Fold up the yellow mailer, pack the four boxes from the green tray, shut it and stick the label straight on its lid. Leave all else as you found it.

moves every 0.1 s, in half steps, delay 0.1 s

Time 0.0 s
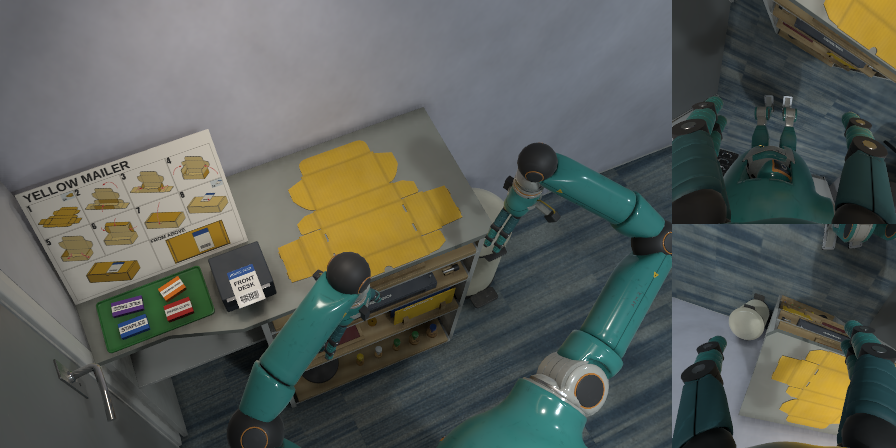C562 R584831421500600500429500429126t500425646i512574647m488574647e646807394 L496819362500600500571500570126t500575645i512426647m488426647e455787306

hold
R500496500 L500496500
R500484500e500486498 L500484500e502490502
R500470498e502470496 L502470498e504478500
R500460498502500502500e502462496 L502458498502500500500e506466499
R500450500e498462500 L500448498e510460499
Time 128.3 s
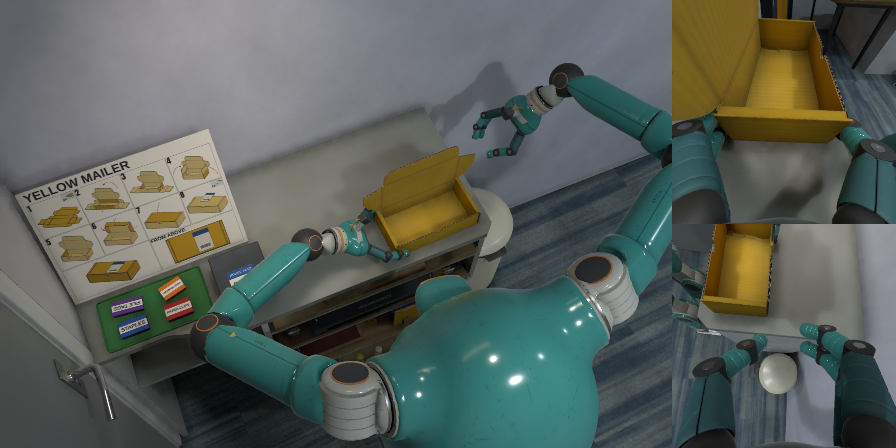C562 R578835479439579490462482591036t500473646i512525647m488526647e655781425 L522862432582548533537500407104t500559646i512438647m488438647e430815356

R467494516478526488500
R466496508482522489500
R471498493489514492500
R480500474
R496500463
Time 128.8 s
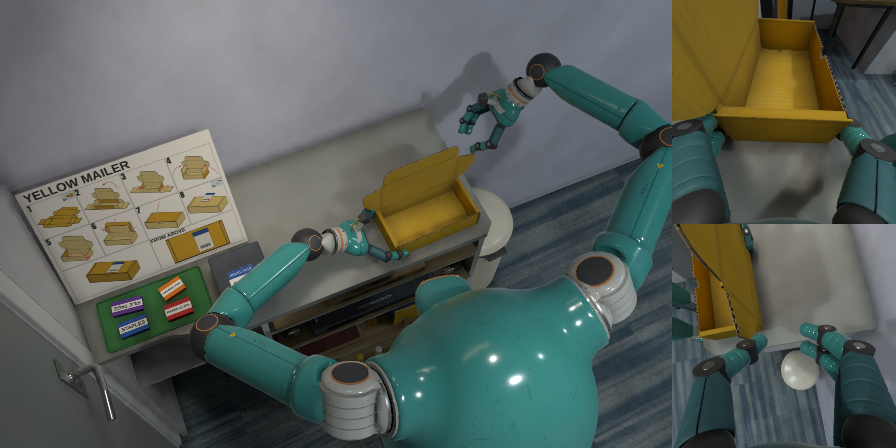C562 R570834480444582488479500598036t500473646i512525647m488526647e650780429 L522862433582548533537500407104t500559646i512438647m488438647e430815356

R509502459
R512508457t500501500
R506512456t500499500e526484478
R495512459t500499500e517490487
R484510463e510494492
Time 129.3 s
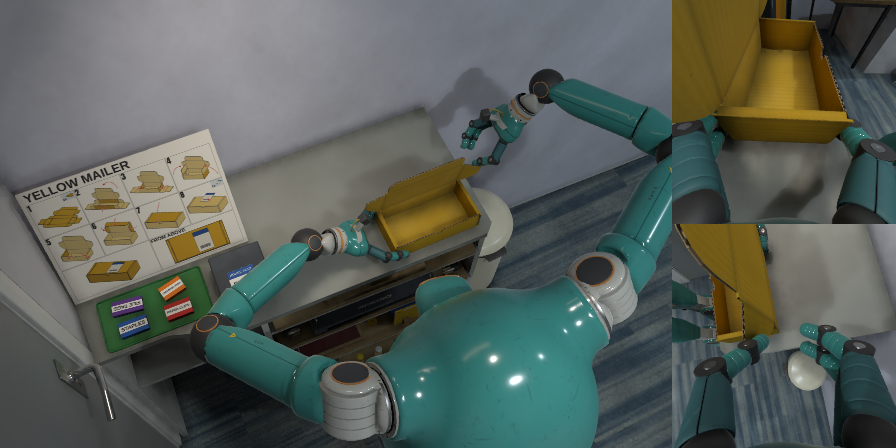C562 R571836469444582489479499598033t500475645i512525647m488526647e656777424 L522862432582547532536500407104t500560646i512438647m488438647e430815356

R471508470t500497501
R460502483t500502501i500496500m500496500
R459500493t500503501i500495500m500495500
R465498500t500503501i500495500m500495500
R473498501t500504500i500495500m500495500
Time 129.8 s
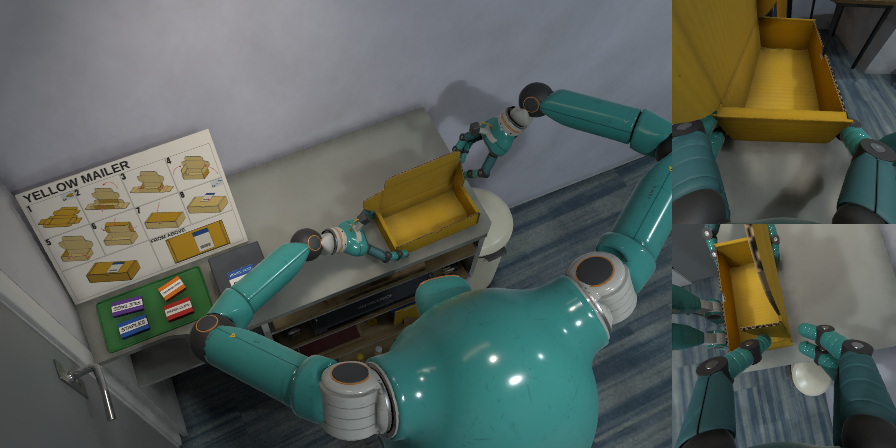C562 R563837464444582488479500598026t500479645i512522647m488522647e653778427 L522862433582547533537500407104t500559646i512438647m488438647e430815356

R480498500t500504500i500495500m500495500
R482498499t500505500i500495500m500495500
R484498499t500499500i500495500m500495500
R484498499i500495500m500495500
R484500499i500495500m500494500
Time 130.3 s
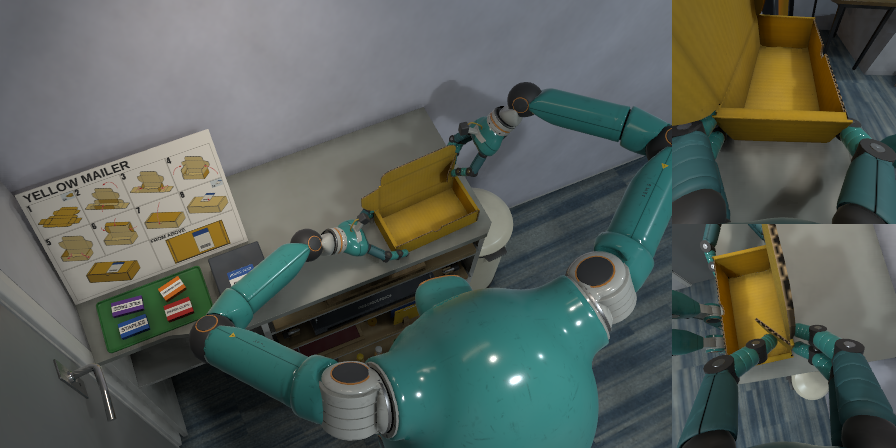C562 R558836464444582488479500598016t500482645i512514647m488515647e651779429 L522862433582547533538500407104t500559646i512438647m488438647e430815356

R488500500i500495500m500499500
Ri500495500
Ri500495500
Ri500495500
Rt500503499i500497499m500496499
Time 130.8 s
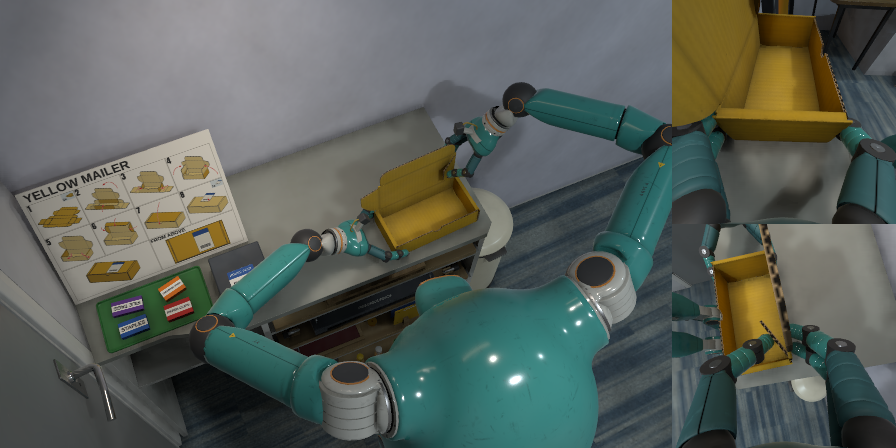C562 R556836464444582488479500598014t500480645i512509647m488514647e650779429 L522862433582547533538500407104t500559646i512438647m488438647e430815356

Rt500512496i500492496m500490496
Rt500519492i500487493m500484494
Rt500514495i500490495m500490496
Ri500492496m500492497
Ri500492497
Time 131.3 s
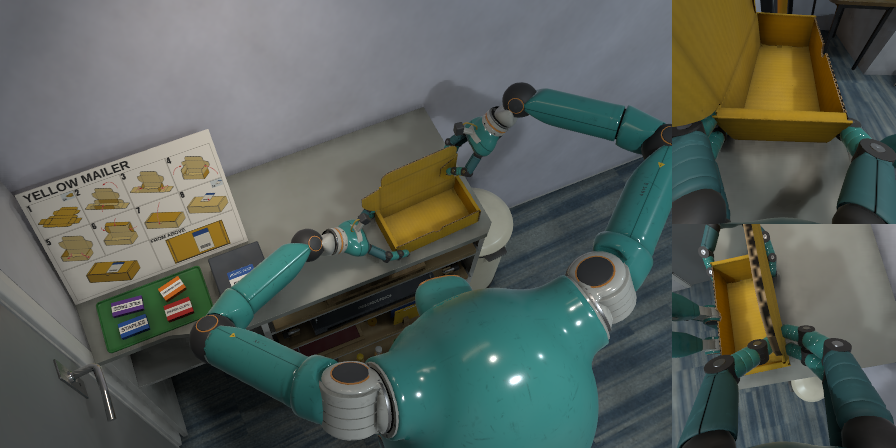C562 R556836464444582488479499598002t500487643i512504645m488507645e650779429 L522862432582547533537500407104t500559646i512438647m488438647e430815356

hold
hold
Rt500505498i500496498m500496498
Rt500501500i500500499m500501500
Rt500499500i500502500m500502500
Rt500498500i500502500m500502500
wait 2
R508496501
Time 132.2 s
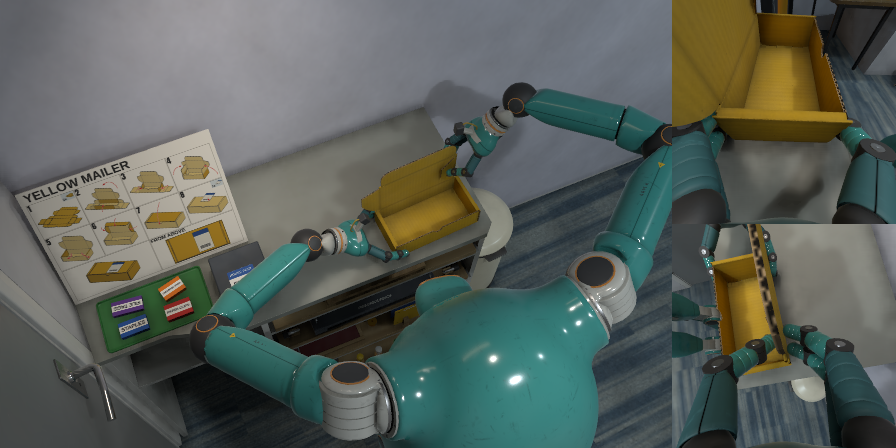C562 R556836464444582488479500598008t500484644i512507646m488511645e650779429 L522862432582547533537500407104t500559646i512438647m488438647e430815356

R521492506i500499499
R532488512t500501499m500499499
R536486515t500502499m500498499
R534488512
R533490510t500502499
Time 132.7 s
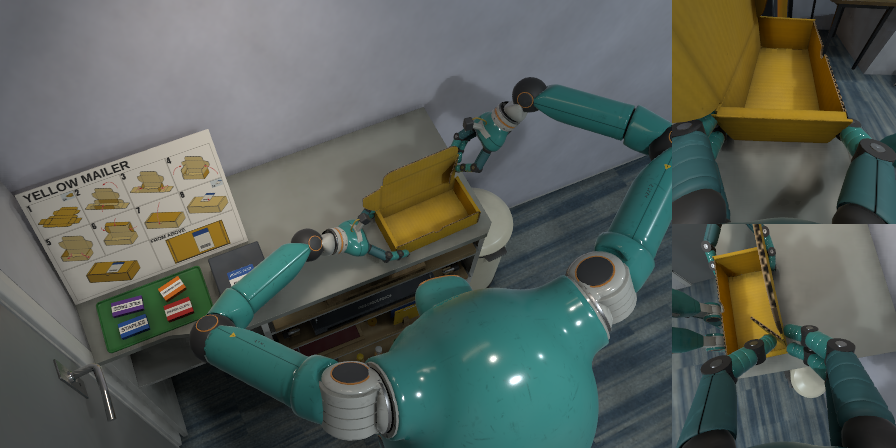C562 R564833466444582489479499598007t500484643i512507645m488510645e654777426 L522862432582547533537500407104t500559646i512438647m488438647e430815356

R527494507500500502500t500490501i500514501m500512501
R518500503499498504500t500480502i500524502m500522502
R511506498497496504500t500472502i500531501m500529502
R511510498497496506500t500470501i500531500m500530501
R513512498499496508500t500471500i500530500m500530500
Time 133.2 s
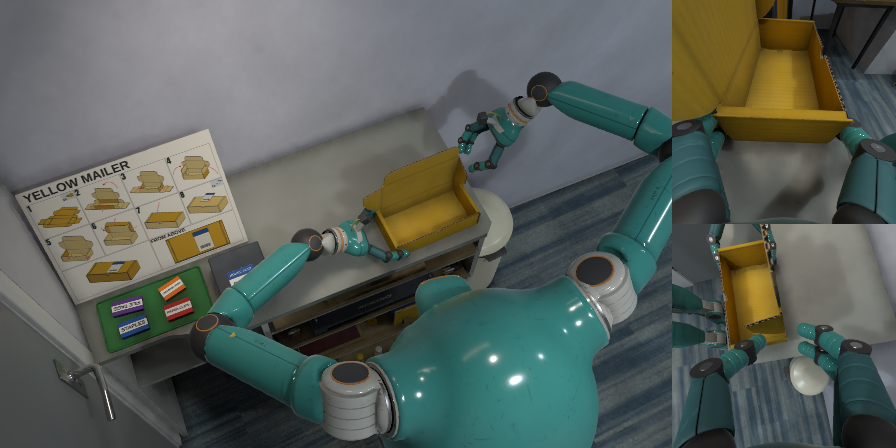C562 R569833467442581487477500597053t500462646i512532647m488532647e656778424 L522862432582548533537500407104t500559646i512438647m488438647e430815356

R515512497499496508500t500472500i500528500m500529500
R515512497497496508500t500478500i500522500m500521500
R513512496497496508500t500490500i500516499m500515499
R513512496497496508500t500495499m500508499
R515512497499496506500
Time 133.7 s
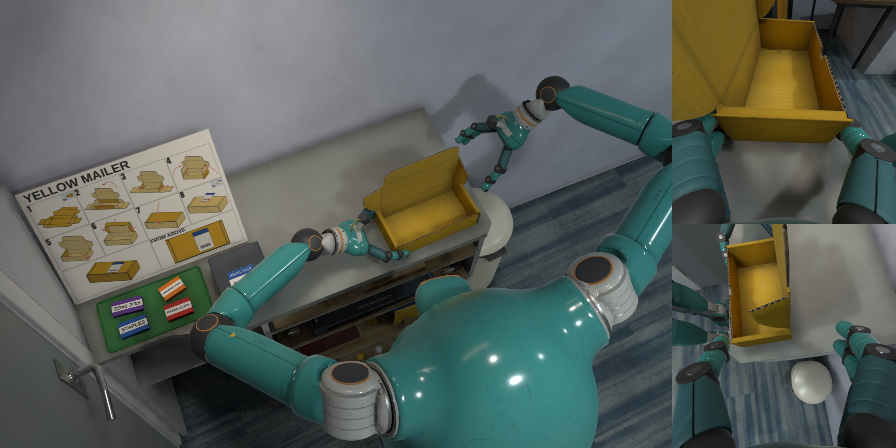C562 R572836466437576483474500596122t500429646i512568647m488568647e659780422 L522862432582548533537500407104t500559646i512438647m488438647e430815356

R515512497499496506500t500499500i500502500
R513512496497496508500
R513512496497496508500 Lm500518502
R513512496499494508500
R515512497499494508500
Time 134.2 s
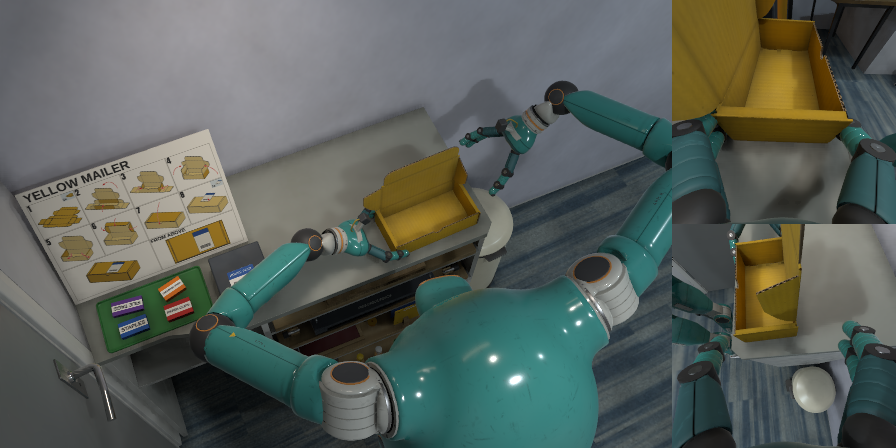C562 R576840465433571479470500595126t500428646i512571647m488571647e661783421 L522862432582548533537500407104t500559646i512438647m488438647e430815356

R515514497497496508500e502504498
R513512496497496508500
R511510496497496508500
R511512496497498508500
R509512497499498508500
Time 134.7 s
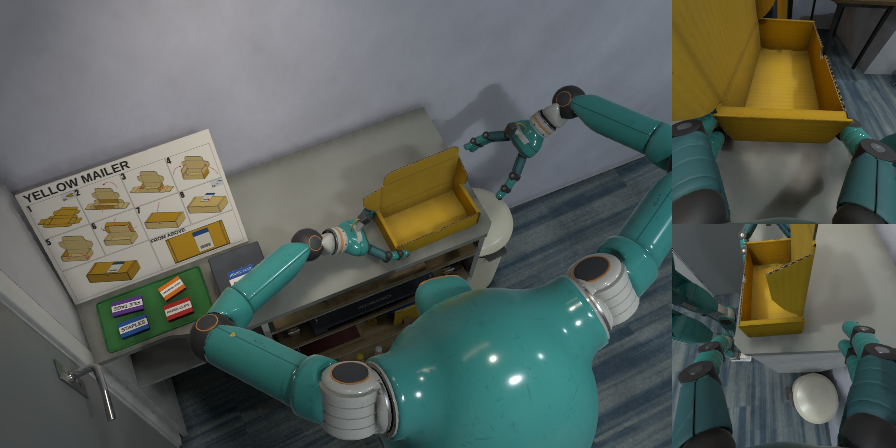C562 R579843464429566474466500594126t500428646i512571647m488571647e662785420 L522862432582548533537500407104t500559646i512438647m488438647e430815356

R507510497499496508500
R507510497497498508500
R507512497496498509500
R507512497496498509500
R507510497497498508500
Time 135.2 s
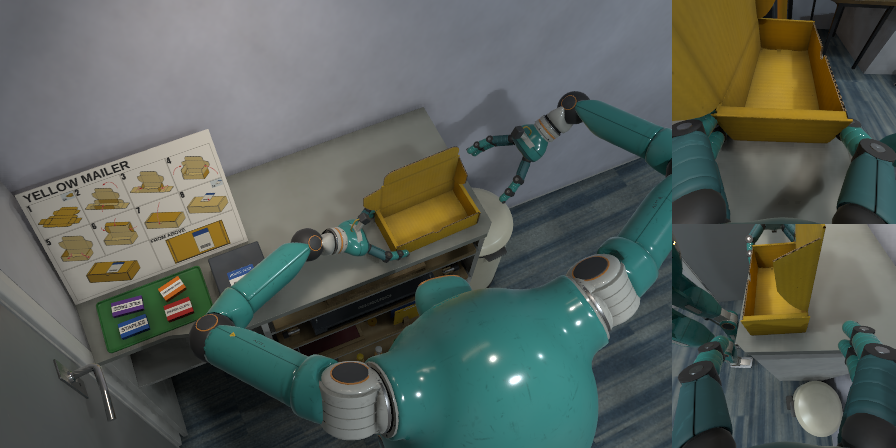C562 R581846463425559471464499593126t500428646i512571647m488571647e662789420 L522862432582548533537500407104t500559646i512438647m488438647e430815356

R505510497497500508500
R502510498497500508500
R502510498497498508500e501526496
R503508496496498509500e501528494
R505510497496500509500e503526494
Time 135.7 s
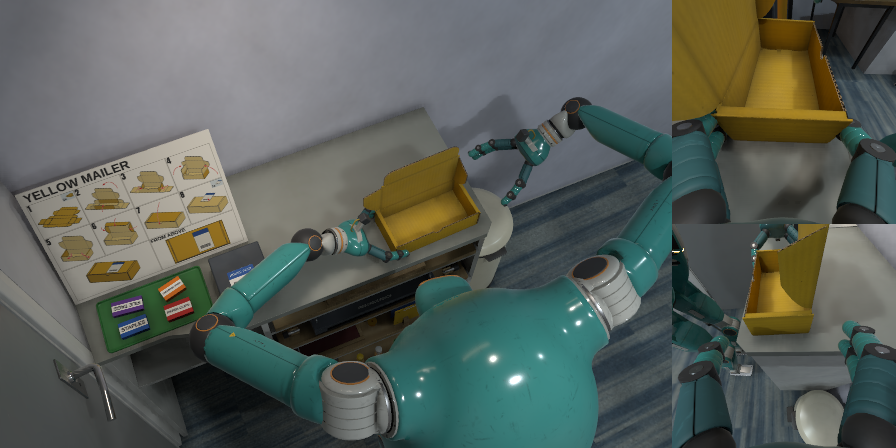C562 R582848462421552468463500593126t500428646i512571647m488571647e662794419 L522862432582548533537500407104t500559646i512438647m488438647e430815356

R502508498497500508500e501522496
R501512496497500508500e501524494
R500506498498500510500e499522496
R503512496496500509500e499526496
R502510498497500508500e499526496
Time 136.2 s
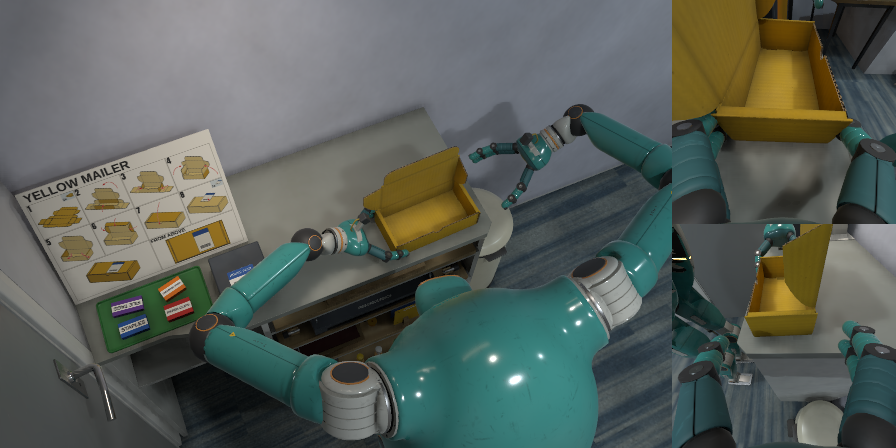C562 R583850461417545467462499593126t500428646i512571647m488571647e662800418 L522862432582548533537500407104t500559646i512438647m488438647e430815356

R500510498497500508500e497526495
R500508498497500508500e497524495
R500510498497500508500e497526495
R500510498497500508500e497526495
R500508498496500509500e495524495
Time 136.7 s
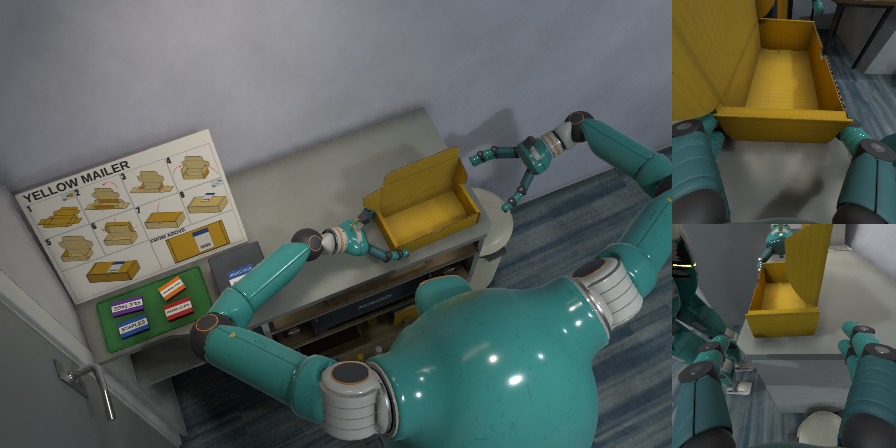C562 R583853461414537465463500593126t500428646i512571647m488571647e661807417 L522862432582548533537500407104t500559646i512438647m488438647e430815356

Re497518495
hold
R500502500
hold
R500500500
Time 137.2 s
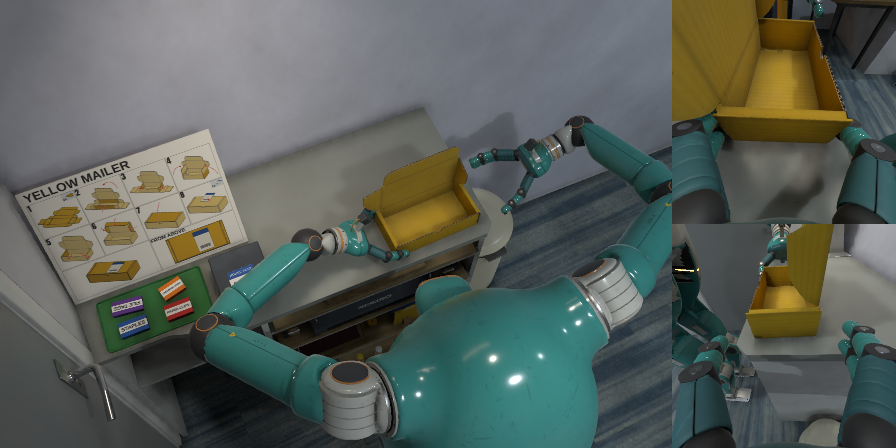C562 R583854460413535465462500593126t500428646i512571647m488571647e661810416 L522862432582548533537500407104t500559646i512438647m488438647e430815356

R491504496 Lt500472500i500522502m500521501
R473510489500500498500e497516495
R460514483503500496500e495526493 Lt500471500i500523503
R456514482503500496500e493528493 Li500523502
R456514482503500496500e491524496
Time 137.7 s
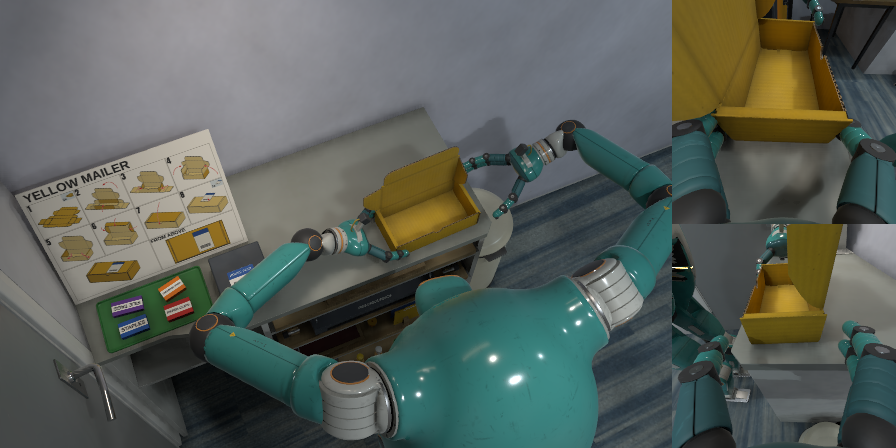C562 R576856458414537465462499593126t500428646i512571647m488571647e660814415 L522862432582547533537500407104t500559646i512438647m488438647e430815356

R458514482501500496500
R460514483501500494500
R460514483
R472510489503500496500
R487506496
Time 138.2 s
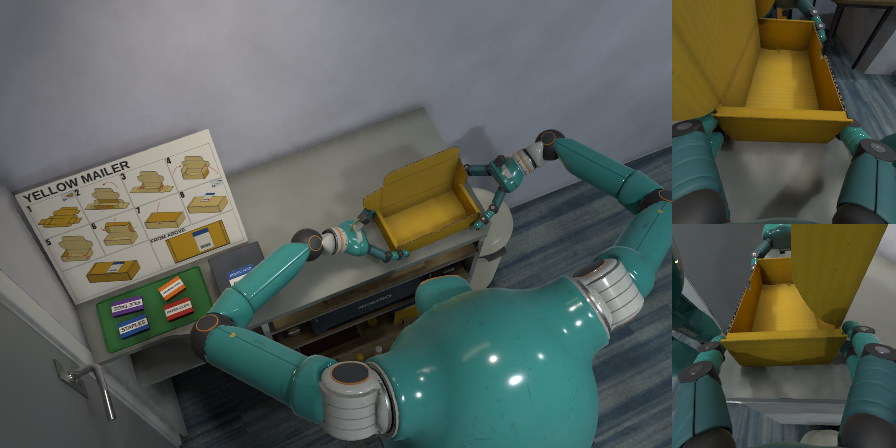C562 R566860453415541466462500593126t500428646i512571647m488571647e657817415 L522862432582547533537500407104t500559646i512438647m488438646e430815356

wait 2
Rt500505500i500495500m500495500
hold
Ri500495500m500495500
Rt500503500i500496500m500496500
Ri500496500m500496500
Rt500502500i500496500m500496500
